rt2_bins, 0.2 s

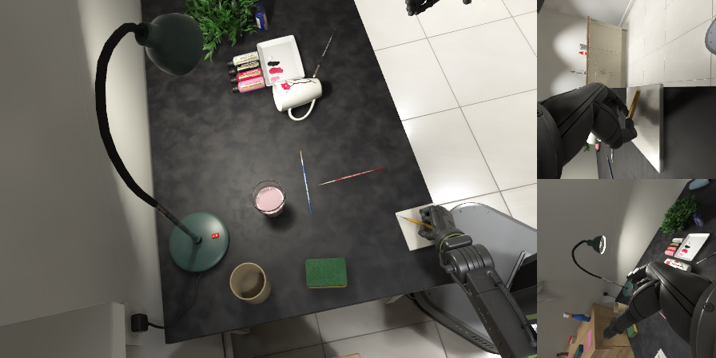R 477 -69 1176, -12 99 -1, 93 11 -35, 81, tips 13 -10 103, 18 89 104, 3 90 105, -11 90 102, -24 88 86. L 305 165 769, 58 7 -81, -16 99 -3, 0, tips 15 -29 90, 16 -45 92, 5 -38 55, -8 -35 49, -18 -35 44. Camera 341 535 1735, 33 -26 -91, -82 -56 -14

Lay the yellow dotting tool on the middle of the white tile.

0 128 128 128 128 128 128 0 128 128 128 128 128 128 128 128 128 128 128 128 128 128 128 128 128 127 128 129 129 255 127 129 129 127 127 128 128 128 129 128 128 129 129 129 129
